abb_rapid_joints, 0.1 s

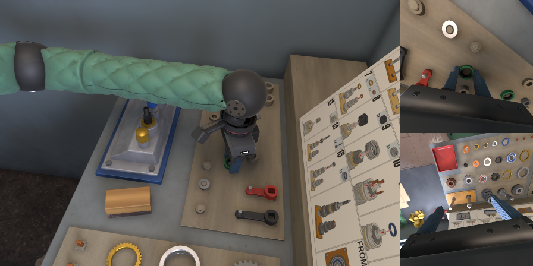R joints 109 42 -88 118 -71 96 -103, 633 -105 400, 0 0 -100, 0 100 0, 110. L joints 34 54 -29 93 61 -100 34, 771 536 14, 0 0 -100, -26 97 -1, 32. Torso joints 667. Base. Camera 710 112 601, -2 65 -76, 100 6 2
T_ROB_R: MoveAbsJ [108.5,42.5,-88.0,117.7,-71.5,96.3,-103.5], vmax, fine, tool0;
T_ROB_R: g_MoveTo 110.0;
T_ROB_L: MoveAbsJ [34.4,53.9,-29.4,92.7,60.9,-100.2,34.4], vmax, fine, tool0;
T_ROB_L: g_MoveTo 32.5;
Set_torso [667.1];
Set_base [0.0,0.0,0.0];

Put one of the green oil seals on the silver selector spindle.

T_ROB_L: MoveAbsJ [34.5,53.9,-29.4,92.8,60.9,-100.4,34.4], vmax, fine, tool0;
T_ROB_L: g_MoveTo 0.0;
